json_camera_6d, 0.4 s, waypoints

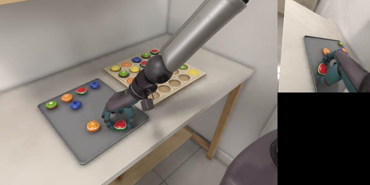R -61 105 648, -1 78 63, -100 -4 4, 41, tips 15 17 125, 24 73 125, 6 74 126, -10 40 66, -21 39 59. Camera 1256, 0 -78 -62
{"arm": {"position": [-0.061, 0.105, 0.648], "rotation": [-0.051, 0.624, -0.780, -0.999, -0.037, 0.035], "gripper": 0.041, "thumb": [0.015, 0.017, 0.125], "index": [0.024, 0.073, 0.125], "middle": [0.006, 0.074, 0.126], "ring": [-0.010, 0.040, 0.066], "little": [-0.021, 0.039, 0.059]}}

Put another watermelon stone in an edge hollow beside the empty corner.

{"arm": {"position": [-0.062, 0.106, 0.649], "rotation": [-0.057, 0.625, -0.779, -0.998, -0.044, 0.038], "gripper": 0.022, "thumb": [0.015, 0.027, 0.123], "index": [0.023, 0.067, 0.125], "middle": [0.006, 0.067, 0.124], "ring": [-0.010, 0.040, 0.063], "little": [-0.021, 0.039, 0.056]}}
